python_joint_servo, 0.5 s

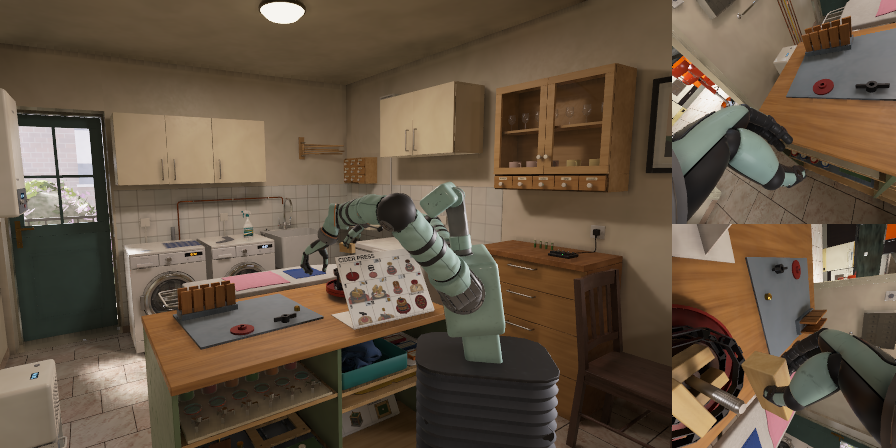R joints 97 102 -82 72 140 -71 -59, 534 -579 1124, 37 -42 -83, 59 80 -15, 22, tips 13 23 104, 17 57 105, 3 57 105. L joints 150 67 -120 109 126 -64 94, 496 120 1170, -7 -27 -96, -98 -15 11, 30, tips 12 -18 104, 18 -60 105, 3 -61 105. Torso joints 222. Base. Camera 132 1331 1474, 24 -96 -12, -97 -24 -1
right.servo_j([1.688, 1.777, -1.428, 1.252, 2.437, -1.239, -1.025])
right.gripper.move(0.022)
right.move_thumb(0.013, 0.023, 0.104)
right.move_index(0.017, 0.057, 0.105)
right.move_middle(0.003, 0.057, 0.105)
left.servo_j([2.621, 1.177, -2.087, 1.896, 2.199, -1.120, 1.646])
left.gripper.move(0.030)
left.move_thumb(0.012, -0.018, 0.104)
left.move_index(0.018, -0.060, 0.105)
left.move_middle(0.003, -0.061, 0.105)
torso.move(0.222)
base.move(0.000, 0.000, 0.000)

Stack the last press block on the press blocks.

right.servo_j([1.691, 1.776, -1.427, 1.256, 2.431, -1.239, -1.018])
right.gripper.move(0.007)
right.move_thumb(0.014, 0.038, 0.100)
right.move_index(0.017, 0.047, 0.102)
right.move_middle(0.004, 0.051, 0.103)
left.servo_j([2.619, 1.181, -2.088, 1.895, 2.199, -1.120, 1.640])
left.move_thumb(0.012, -0.019, 0.104)
base.move(-0.018, -0.026, 0.031)
